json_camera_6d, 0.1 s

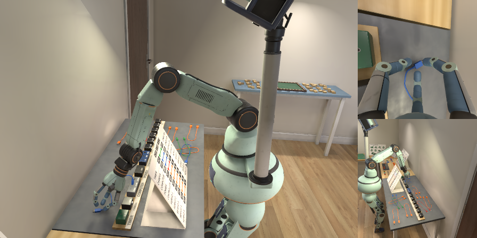R -323 359 1118, -49 87 4, -79 -46 41, 28, tips 0 -22 147, 19 11 147, -19 11 147. Base. Camera 843, 4 -91 -41
{"arm": {"position": [-0.323, 0.359, 1.118], "rotation": [-0.371, -0.168, -0.913, -0.789, -0.462, 0.405], "gripper": 0.028, "thumb": [0.000, -0.022, 0.147], "index": [0.019, 0.011, 0.147], "middle": [-0.019, 0.011, 0.147]}, "base": [0.000, 0.000, 0.000]}

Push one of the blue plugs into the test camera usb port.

{"arm": {"position": [-0.331, 0.362, 1.123], "rotation": [-0.372, -0.168, -0.913, -0.789, -0.462, 0.406], "gripper": 0.028, "thumb": [0.000, -0.023, 0.147], "index": [0.019, 0.011, 0.147], "middle": [-0.019, 0.012, 0.147]}, "base": [0.000, 0.000, 0.000]}
